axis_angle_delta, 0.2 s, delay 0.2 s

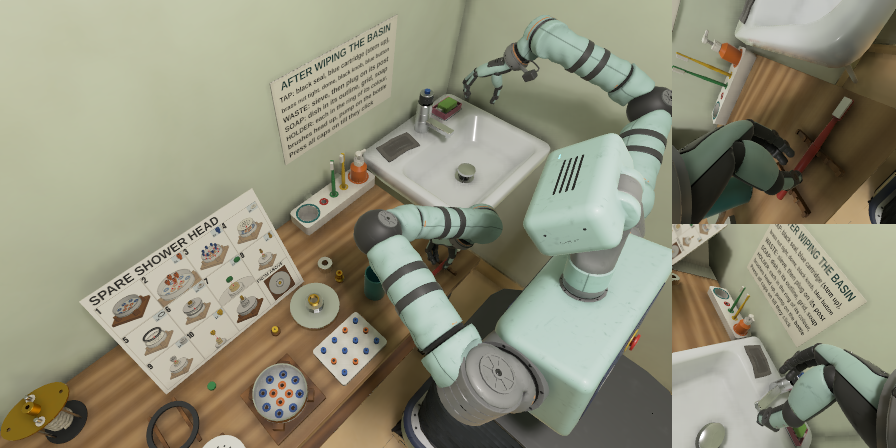R 521 -382 312, 0 0 -100, 94 34 0, 52, tips 12 7 105, 17 71 106, 3 71 105. L 349 -67 45, -24 24 -94, -97 0 24, 17, tips 13 -24 104, 20 -54 105, 5 -54 105. Base. Camera 112 494 968, 46 -39 -80, -69 -73 -4

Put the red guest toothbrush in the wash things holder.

right position: 0.0 0.0 0.0; gripper: 5.2; thumb: 0.1 0.0 0.0; index: 0.0 0.0 0.0; middle: 0.0 0.0 0.0
left position: 0.0 0.0 -2.4; rotation: -0.66 -0.38 -0.64 0.1; gripper: 1.8; thumb: 0.0 0.0 0.0; index: 0.0 0.0 0.0; middle: 0.0 0.0 -0.1
base: 0.0 0.0 0.0
